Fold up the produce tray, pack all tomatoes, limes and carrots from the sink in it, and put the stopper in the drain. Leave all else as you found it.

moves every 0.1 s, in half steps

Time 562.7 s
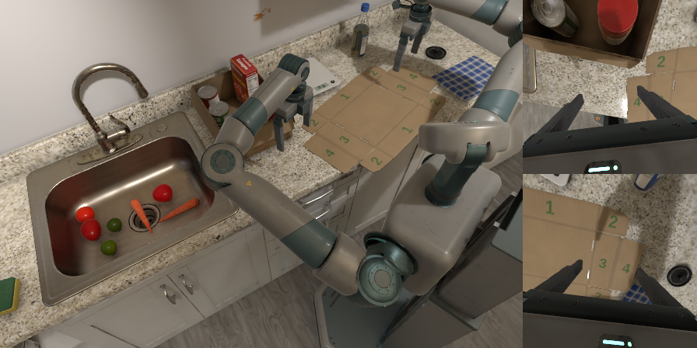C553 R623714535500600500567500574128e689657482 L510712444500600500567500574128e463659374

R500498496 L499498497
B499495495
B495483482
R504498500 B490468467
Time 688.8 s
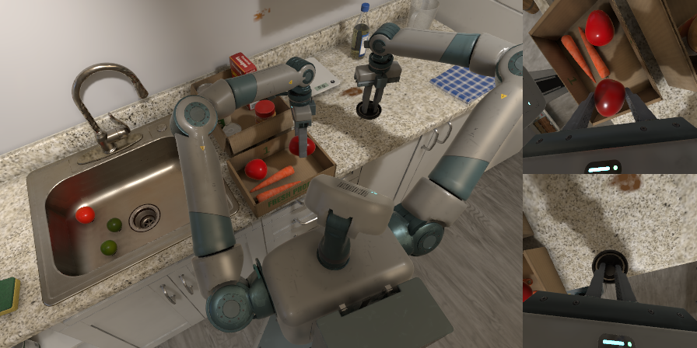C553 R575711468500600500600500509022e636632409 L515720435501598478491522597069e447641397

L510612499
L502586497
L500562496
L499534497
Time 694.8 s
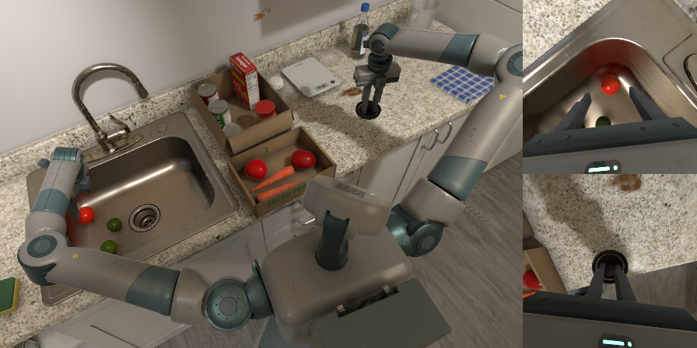C553 R575711468500600500600500509022e636632409 L317749412466594501504500600091e362676329

hold
hold
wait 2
L497512498
L489530499500500500497
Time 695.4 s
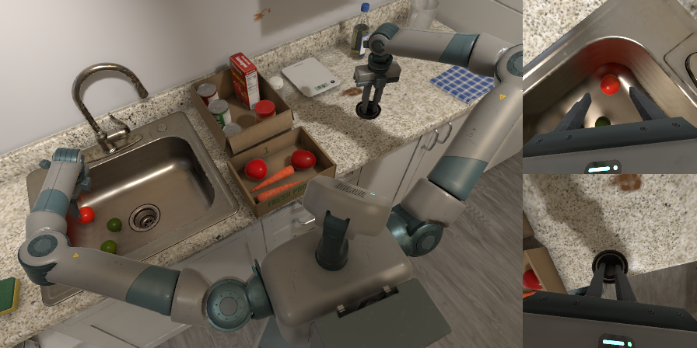C553 R575711468500600500600500509022e636632409 L317750413466594501504500600091e362676329

L479560500
L470584499500500500497
L468598500
L466596499500500500497
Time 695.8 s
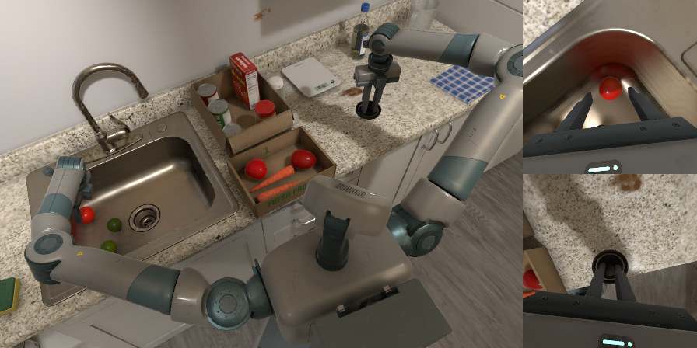C553 R575711468500600500600500509022e636632409 L314759413466594501504501600085e361681332

L473578499e500550521
L479558497502500501497
L488534498
L494514499502500501497
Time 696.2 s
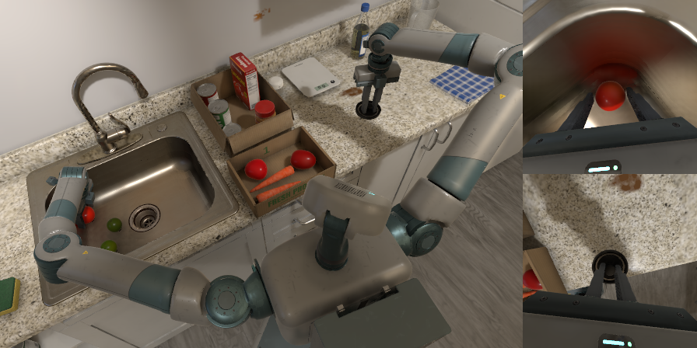C553 R575711468500600500600500509022e636632409 L309773413466594501504500600079e361688334

hold
L501498498500500500497
hold
L501498498500500500497
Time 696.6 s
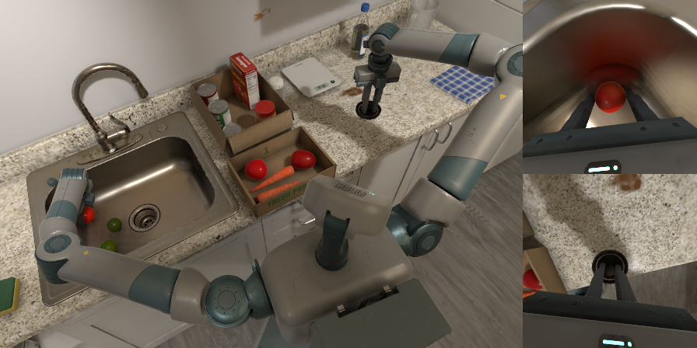C553 R575711468500600500600500509022e636632409 L309774413466594501504500600073e361688335

hold
L501496498500500500497
hold
L501496498499500502497
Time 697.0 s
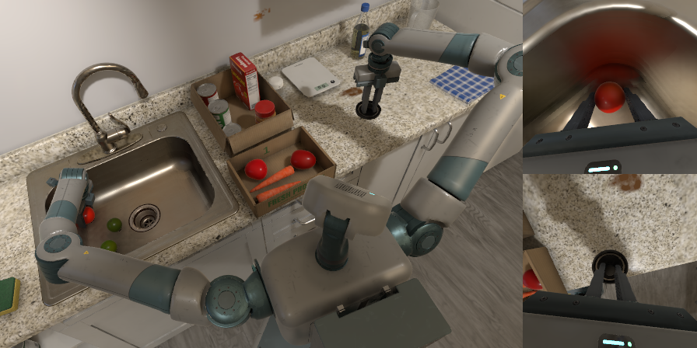C553 R575711468500600500600500509022e636632409 L309774413466594501504500600067e361688335

hold
L503496499500500500497
hold
hold
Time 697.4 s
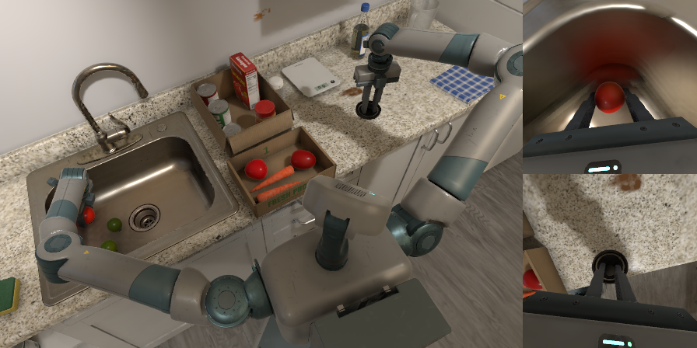C553 R575711468500600500600500509022e636632409 L309774413466594501504501600064e361688335

hold
L505476498
L508450498
L514410499
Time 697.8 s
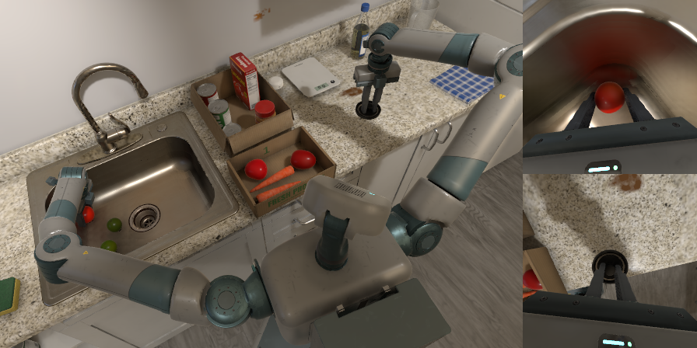C553 R575711468500600500600500509022e636632409 L309771413466594501504500600064e361687334

L522380498
L526358499
L529350498e508440491
L527348497e510440494
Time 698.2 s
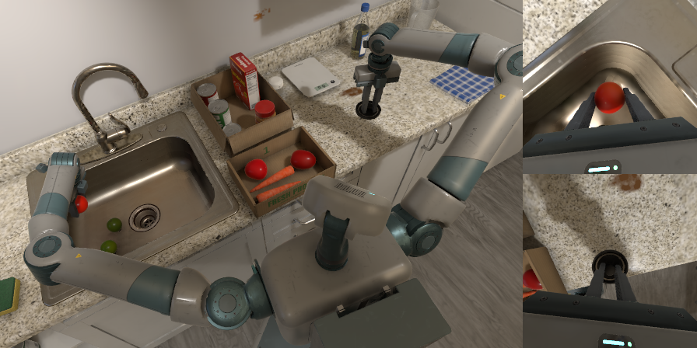C553 R575711468500600500600500509022e636632409 L312751413466594501504500600064e361680331

L531350499e514434499
L544354500e515438502
L561362502499502502500
L586382507
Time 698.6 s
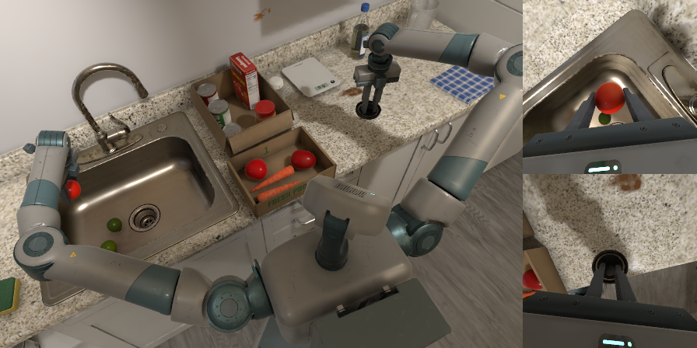C553 R575711468500600500600500509022e636632409 L318728413466594501505500600064e363670329

L609404511500504500500
L627430515500506500500
L640448517
L646460518500506500500e517464519
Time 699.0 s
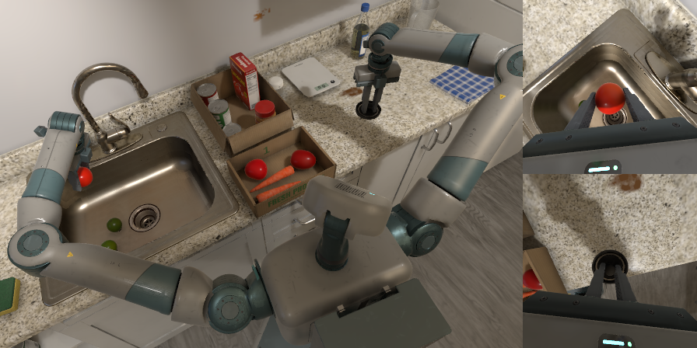C553 R575711468500600500600500509022e636632409 L337715415465594503507500600064e365664329

L649466517498506499500e520462525
L649470517498506499500e522462531
L650472516499506497500e524464539
L650474518499506497500e528464544
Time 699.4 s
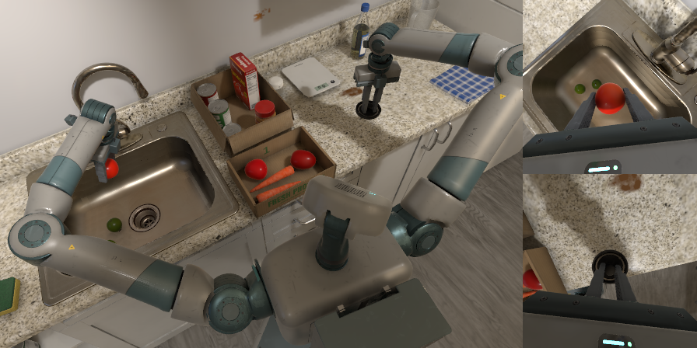C553 R575711468500600500600500509022e636632409 L360710418465594503511500599064e368657333

L650474518501506498500e532462548
L650474518501508498500e537460556
L650476518e542458560
L649478517498508499500e546458565
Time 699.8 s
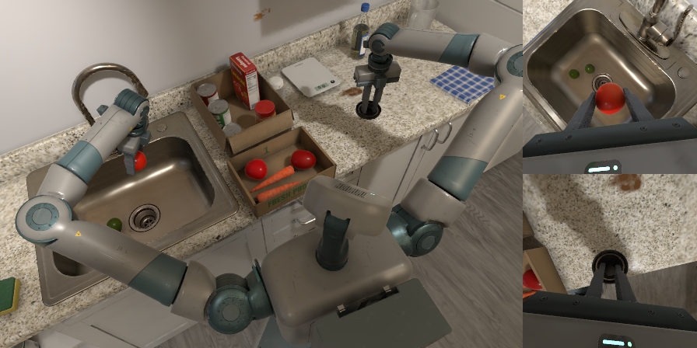C553 R575711468500600500600500509022e636632409 L384707422466594505514500599064e374651340

L649478517498506499500e553458569
L649480517498506499500e558458572
L650482518501506498500e563458572
L650482518501506498500e569458573
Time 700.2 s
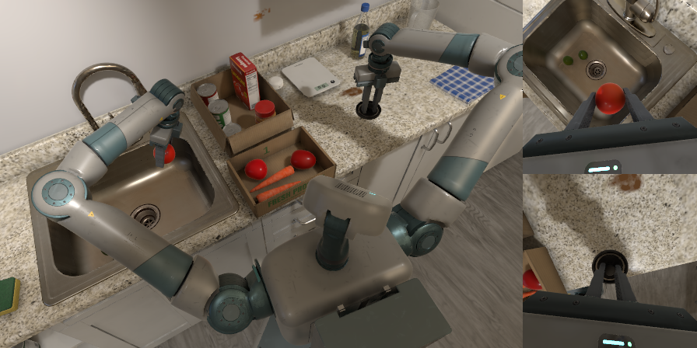C553 R575711468500600500600500509022e636632409 L408704425466594505518501598064e382644351

L650484518501508498500e575460575
L650486518e581462576
L649488517501508498500e586466576
L650488516e591468575
